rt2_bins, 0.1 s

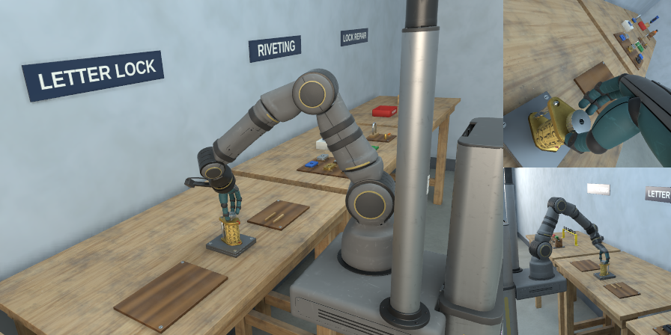R 460 4 104, 0 0 -100, 19 -98 0, 36, tips 13 15 104, 20 63 105, 6 64 105. Base. Camera -214 835 595, 55 -77 -32, -83 -56 -7

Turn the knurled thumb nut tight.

0 128 128 128 128 128 169 140 128 128 128 128 128 128 128 128 128 128 128 128
